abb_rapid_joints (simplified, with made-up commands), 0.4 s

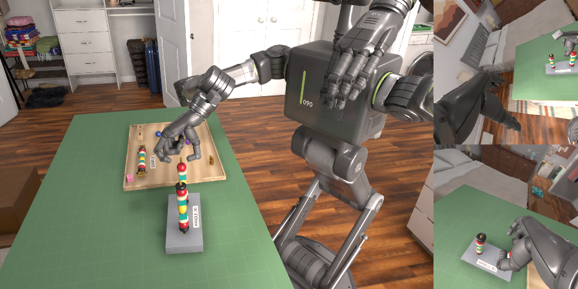R joints 76 26 -61 105 39 -104 98, 540 -84 200, 17 26 -95, 83 -55 0, 23, tips 17 21 106, 17 73 108, 6 44 73, -9 39 64, -22 40 57. L joints 132 53 -76 112 98 -105 60, 363 219 439, 0 0 -100, -100 0 0, 96, tips 15 12 123, 21 -106 124, 4 -106 125, -13 -107 122, -28 -104 102. Torso joints 314. Base. Camera 887 484 643, -55 -66 -51, -77 64 0
T_ROB_R: MoveAbsJ [75.6,25.9,-61.5,104.8,38.5,-104.3,98.3], v10, fine, tool0;
T_ROB_R: g_MoveTo 22.6;
T_ROB_R: Set_thumb [16.5,20.8,106.5];
T_ROB_R: Set_index [16.6,73.0,108.0];
T_ROB_R: Set_middle [6.4,43.7,73.3];
T_ROB_R: Set_ring [-9.5,39.4,63.8];
T_ROB_R: Set_little [-21.9,40.1,57.1];
T_ROB_L: MoveAbsJ [131.7,53.4,-76.1,112.2,98.3,-104.6,60.1], v10, fine, tool0;
T_ROB_L: g_MoveTo 96.0;
T_ROB_L: Set_thumb [15.1,12.0,123.1];
T_ROB_L: Set_index [21.1,-105.7,124.2];
T_ROB_L: Set_middle [4.0,-106.2,125.3];
T_ROB_L: Set_ring [-12.5,-106.9,121.5];
T_ROB_L: Set_little [-28.1,-104.4,102.2];
Set_torso [314.2];
Set_base [0.0,0.0,0.0];

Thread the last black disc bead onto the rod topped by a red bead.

T_ROB_R: MoveAbsJ [70.1,44.2,-53.3,120.6,46.9,-101.8,92.0], v300, fine, tool0;
T_ROB_R: g_MoveTo 22.5;
T_ROB_R: Set_thumb [16.5,20.9,106.3];
T_ROB_R: Set_index [16.6,73.1,108.0];
T_ROB_R: Set_middle [6.4,43.7,73.5];
T_ROB_R: Set_ring [-9.8,40.1,65.7];
T_ROB_R: Set_little [-21.3,39.6,58.7];
T_ROB_L: MoveAbsJ [131.7,53.5,-76.1,112.2,98.3,-104.6,59.9], v10, fine, tool0;
